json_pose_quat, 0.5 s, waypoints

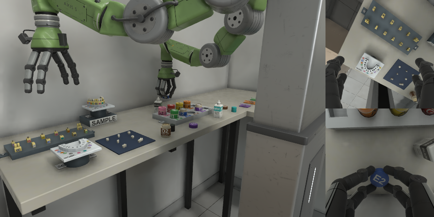R 563 -262 66, 3 0 -100, 0 100 0, 14, tips 19 -15 146, 18 15 145, -18 14 145, -18 -14 145. L 402 351 207, -1 0 -100, 52 -85 0, 126, tips 18 74 147, 18 -74 147, -18 -74 147, -18 74 147. Base. Camera -252 579 304, 68 -69 -26, -71 -71 1
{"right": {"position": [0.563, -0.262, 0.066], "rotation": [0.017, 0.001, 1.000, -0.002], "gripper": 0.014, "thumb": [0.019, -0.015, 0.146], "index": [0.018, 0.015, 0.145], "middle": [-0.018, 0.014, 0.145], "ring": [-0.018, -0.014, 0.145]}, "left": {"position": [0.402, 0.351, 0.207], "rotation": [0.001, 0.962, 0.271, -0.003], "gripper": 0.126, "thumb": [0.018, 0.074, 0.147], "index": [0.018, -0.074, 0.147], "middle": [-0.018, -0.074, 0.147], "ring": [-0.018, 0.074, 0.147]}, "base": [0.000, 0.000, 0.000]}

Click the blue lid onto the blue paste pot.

{"right": {"position": [0.410, -0.188, 0.087], "rotation": [0.013, 0.001, 1.000, -0.001], "gripper": 0.000, "thumb": [0.018, -0.009, 0.143], "index": [0.018, 0.004, 0.141], "middle": [-0.018, 0.004, 0.141], "ring": [-0.018, -0.004, 0.141]}, "left": {"position": [0.402, 0.352, 0.207]}}
